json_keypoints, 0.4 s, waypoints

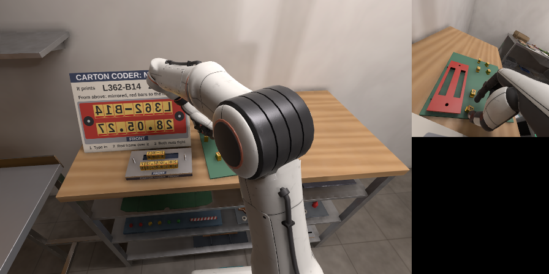R 612 102 70, 17 0 -99, -22 -98 -3, 17, tips 29 33 177, 30 80 178, 9 62 105, -14 57 94, -31 56 87. Base. Camera 24 152 593, 73 -5 -68, -7 -100 0
{"arm": {"points": [591.2, 102.5, 188.1, 615.7, 119.9, 70.5, 607.8, 84.3, 69.3], "thumb": [28.8, 33.4, 177.0], "index": [29.7, 80.4, 178.3], "middle": [8.6, 61.9, 105.4], "ring": [-13.8, 56.9, 93.9], "little": [-31.0, 55.7, 87.3]}, "base": [0.0, 0.0, 0.000]}

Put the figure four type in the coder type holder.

{"arm": {"points": [593.5, 99.4, 155.4, 618.7, 116.4, 37.9, 611.2, 81.7, 36.7], "thumb": [29.0, 33.3, 177.0], "middle": [8.5, 61.2, 105.7], "ring": [-13.8, 56.9, 93.8], "little": [-31.2, 55.4, 87.0]}, "base": [-0.1, 0.0, 0.000]}
